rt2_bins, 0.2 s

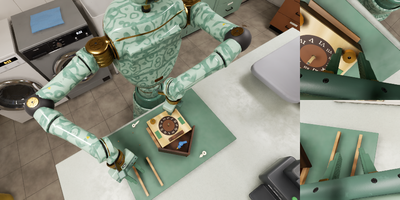R 547 -357 97, 60 25 -76, 39 -92 0, 39. L 370 -60 84, 0 1 -100, -42 91 1, 36. Base. Camera 617 -284 808, -43 19 -88, 52 85 -7

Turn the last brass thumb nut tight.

0 123 129 129 126 129 133 164 128 128 133 128 128 128 171 128 128 128
